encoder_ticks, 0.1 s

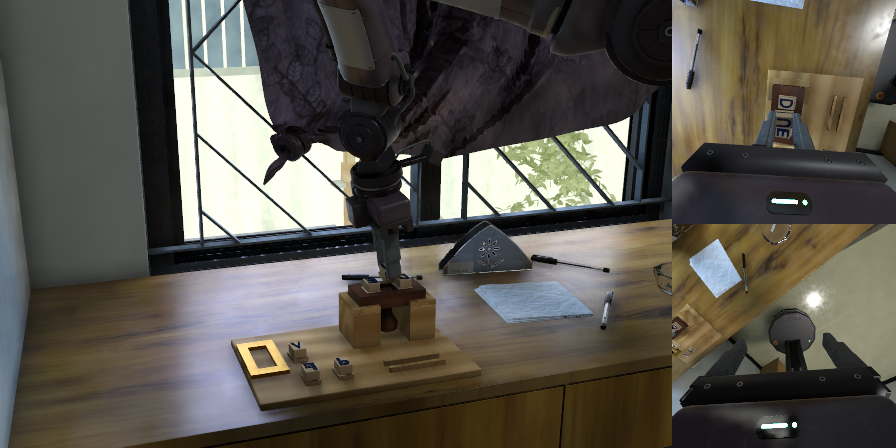R joints 131 2 -103 83 -84 42 169, 441 52 388, 0 0 -100, 0 -100 0, 110. L joints 11 107 -42 104 -43 11 -137, 384 516 119, 23 -9 -97, -84 -53 -15, 23. Torso joints 810. Base. Camera -669 329 491, 93 23 -28, 24 -97 -1
3536,2066,875,2998,1094,2522,3973,110,2174,3261,1572,3230,1559,2179,487,23,810,0,0,2048

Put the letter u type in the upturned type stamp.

3536,2066,875,2998,1094,2522,3974,110,2166,3250,1569,3222,1567,2169,482,0,810,0,0,2048
